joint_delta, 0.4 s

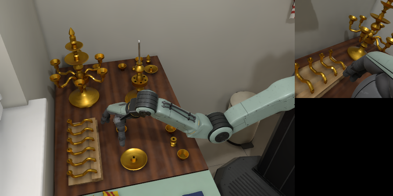R joints 21 56 75 -31 -102 59, 748 -360 146, 24 -2 -97, -1 -100 1, 115, tips 19 -13 147, 31 125 149, 8 126 150, -14 48 80. Torso joints 430. Base. Camera 1059 329 1009, -42 -61 -68, -83 56 0

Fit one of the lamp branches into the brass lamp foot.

R501501500501500499500t500500500i500500500m500499500r500500500 B597496450
